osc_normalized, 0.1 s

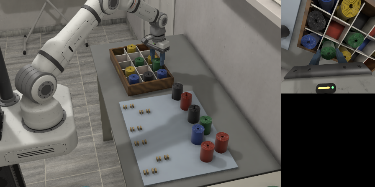R 613 368 875, 0 0 -100, -55 83 0, 49. Base. Camera 178 -1071 1804, 19 78 -60, 97 -24 -1

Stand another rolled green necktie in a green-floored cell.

[0.004, 0.000, -0.036, 0.000, 0.000, 0.000, 0.16, 0.000, 0.000, 0.000]
